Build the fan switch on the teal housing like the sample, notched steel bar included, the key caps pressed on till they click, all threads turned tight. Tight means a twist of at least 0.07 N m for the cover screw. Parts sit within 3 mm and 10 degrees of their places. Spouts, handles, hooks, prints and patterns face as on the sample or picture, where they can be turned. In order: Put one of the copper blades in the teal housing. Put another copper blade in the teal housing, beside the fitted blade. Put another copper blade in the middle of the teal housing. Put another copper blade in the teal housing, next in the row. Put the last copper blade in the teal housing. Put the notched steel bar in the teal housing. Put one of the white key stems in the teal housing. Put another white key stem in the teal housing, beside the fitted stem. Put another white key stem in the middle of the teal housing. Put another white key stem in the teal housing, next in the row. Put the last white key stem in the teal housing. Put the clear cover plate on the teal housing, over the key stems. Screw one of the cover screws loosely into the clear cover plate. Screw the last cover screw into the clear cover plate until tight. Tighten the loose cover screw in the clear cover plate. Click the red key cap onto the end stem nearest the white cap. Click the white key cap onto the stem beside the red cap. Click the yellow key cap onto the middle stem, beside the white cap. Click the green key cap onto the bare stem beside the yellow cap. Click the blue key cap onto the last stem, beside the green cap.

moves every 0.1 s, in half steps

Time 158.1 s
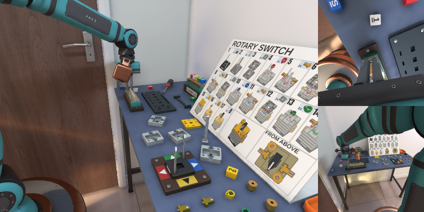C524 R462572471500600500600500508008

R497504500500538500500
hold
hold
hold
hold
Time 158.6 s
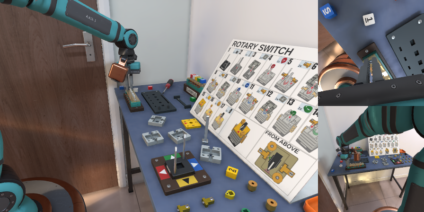C524 R462572471500600500600500498008

R499504499500504500510
R499504499500502500504
R497504500500486500500
R497504500500458500500
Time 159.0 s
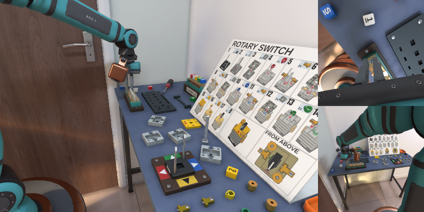C524 R462572471500600500600500499011

R499504499500424500500
R499504499500396500500
R497502497500380500500
R497502497500372500500
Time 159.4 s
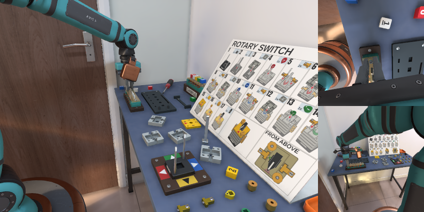C524 R462572471500600500588500547012

R497502500500368500500
R497502500500366500500
R496502498500366500500
R496502498500366500500
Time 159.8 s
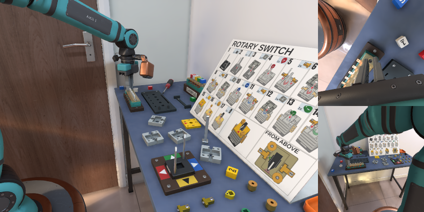C524 R463572471500600500533500595012

R496502498500366500500
R495502497500366500500
R496502496500368500500
R496502496500368500500
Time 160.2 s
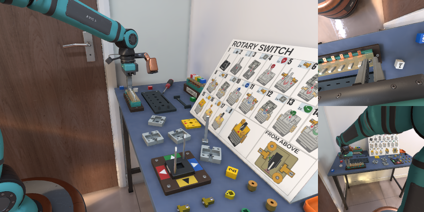C524 R462572472500600500459500591012

R497502497500368500500
R499502496500372500500
R499502496500388500500
R499502496500414500500
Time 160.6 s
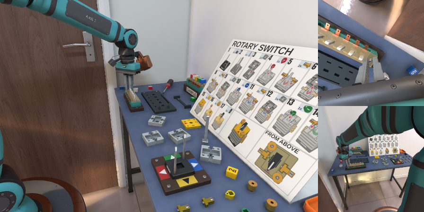C524 R462572472500600500409500542011

R500502497500442500489
R500502497
hold
hold
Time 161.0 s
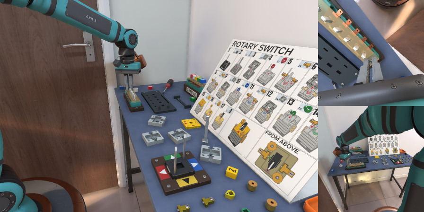C524 R462572471500600500402500518008

hold
hold
R499502499500530500500
R499502499500564500500
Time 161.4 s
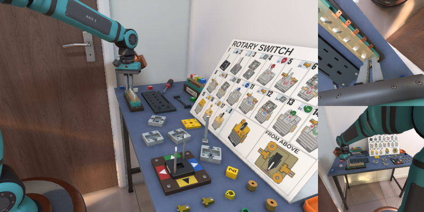C524 R462572471500600500403500524008

R499502499500600500500
R500502497500620500500
R499502496500632500500
R499502496500638500500
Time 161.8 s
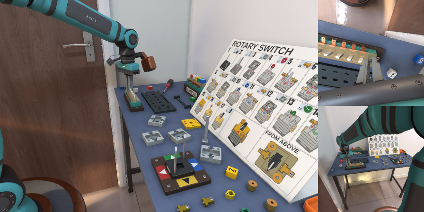C524 R463572471500600500437500578008

R497502497500640500500
R497502497500640500500
R497502497500640500500
R497502497500642500500
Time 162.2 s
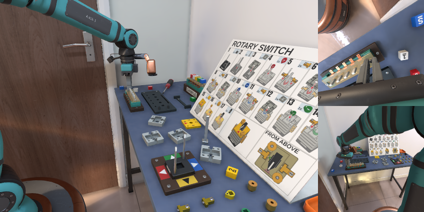C524 R463572471500600500509500600008

R497502497500642500500
R499502499500638500500
R499502499500622500500
R499502499500600500500
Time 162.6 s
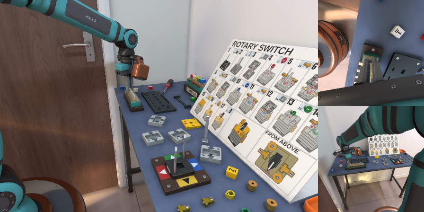C524 R462572471500600500573500568008

R499502499500566500500
R499502499500538500500
hold
hold
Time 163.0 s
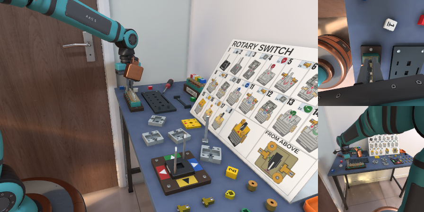C524 R462572471500600500586500551008

hold
hold
R499502499500532500500
R499502499500560500500
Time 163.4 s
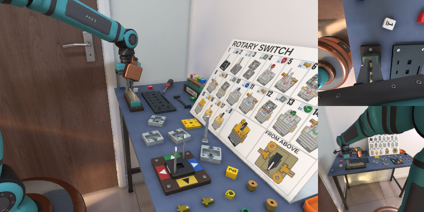C524 R462572471500600500590500544008

R497502500500580500500
R499502499500578500500
R499502499500558500500
hold
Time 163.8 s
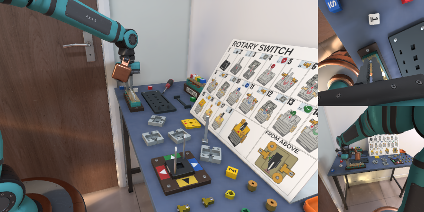C524 R462572471500600500600500508008

hold
R499502499
hold
hold
R499502499500504500510
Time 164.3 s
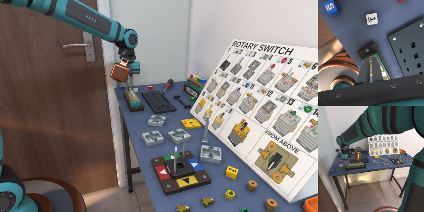C524 R462572471500600500600500505008

R499502499500504500504
R499490499
R499468499
R512460516501500499524
